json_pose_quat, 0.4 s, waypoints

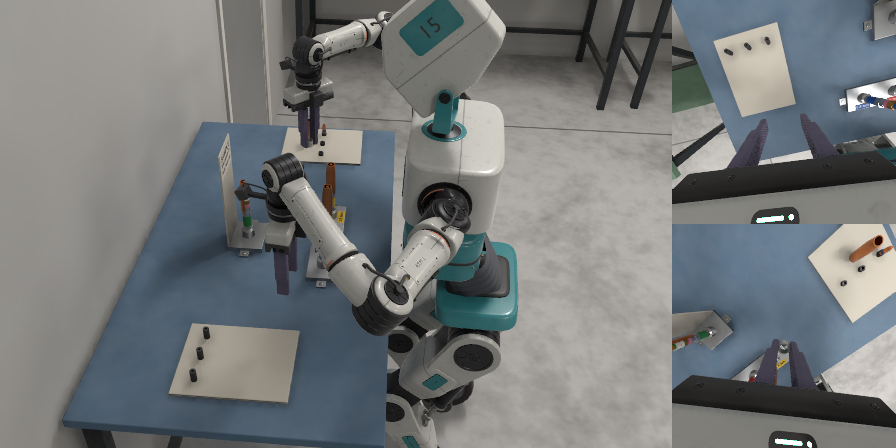R 424 -182 1036, 0 -1 -100, -67 -74 0, 20. L 352 368 1049, 0 0 -100, 0 -100 0, 61. Base. Camera 78 1370 2008, 13 -77 -62, -98 -18 1
{"right": {"position": [0.424, -0.182, 1.036], "rotation": [0.002, 0.933, -0.359, 0.003], "gripper": 0.020}, "left": {"position": [0.352, 0.368, 1.049], "rotation": [0.001, 1.000, -0.002, 0.001], "gripper": 0.061}, "base": [0.000, 0.000, 0.000]}

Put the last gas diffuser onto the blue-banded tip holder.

{"right": {"position": [0.376, -0.041, 1.056], "rotation": [-0.002, 0.934, -0.358, 0.000], "gripper": 0.010}, "left": {"position": [0.351, 0.368, 1.047], "rotation": [-0.001, 1.000, -0.001, 0.001]}}
